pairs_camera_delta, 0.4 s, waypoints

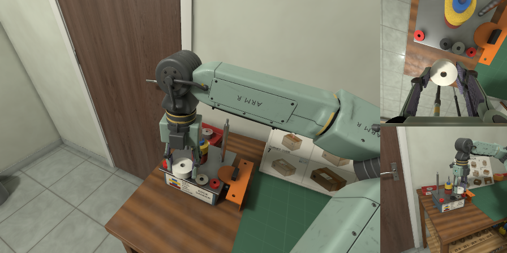R -19 103 472, 0 82 58, 98 11 -15, 53. Base. Head 22 35. Camera 544, 0 -82 -58

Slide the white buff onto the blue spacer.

position x=+41 y=-112 z=+34 rotation rx=+0.1 ry=-4.4 rz=-3.8 grip=-5 | base forward=+0 left=+0 turn_left=+0.0 | head pan=-0.1 tilt=+0.0
